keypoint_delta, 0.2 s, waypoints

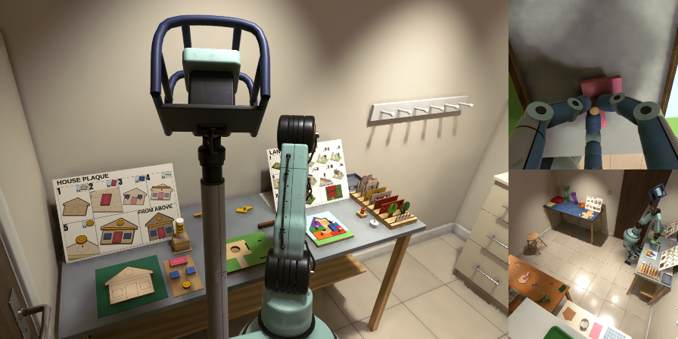R 203 867 1039, 0 100 0, 99 0 -16, 10, tips 0 -11 145, 12 7 145, -12 7 145. Base. Camera 893, 3 47 88, 100 -6 0

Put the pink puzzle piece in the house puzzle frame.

R500491500510501498490501502t500505498i494497498m507497498
